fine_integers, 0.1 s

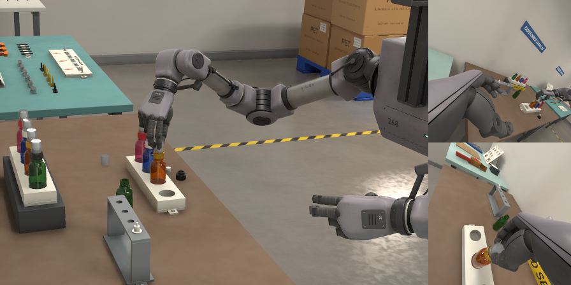R 529 -459 147, 3 0 -100, 77 64 2, 17, tips 15 30 124, 22 62 125, 5 62 125, -12 43 56, -28 40 51. L 501 203 251, -26 -90 -34, -96 28 0, 63, tips 15 -8 124, 24 -85 125, 5 -85 125, -11 -41 66, -27 -38 59. Base. Camera 1328 1052 787, -51 -79 -35, -85 52 5
52937,-45931,14737,13167,28275,219,1707,1491,2987,12412,2181,6222,12504,500,6166,12509,-1177,4284,5567,-2768,3984,5083,50106,20273,25115,12131,-16124,8496,6267,1465,-780,12388,2401,-8548,12506,500,-8545,12543,-1135,-4053,6588,-2710,-3789,5937,0,0,0

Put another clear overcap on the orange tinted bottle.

52897,-45938,14654,13169,28282,225,1551,1489,2890,12410,2182,6241,12422,500,6184,12431,-1157,4204,5640,-2747,3991,5077,50070,20290,25108,12131,-16121,8494,6297,1459,-859,12379,2420,-8550,12504,500,-8584,12531,-1155,-4068,6531,-2729,-3780,5879,2,2,-1
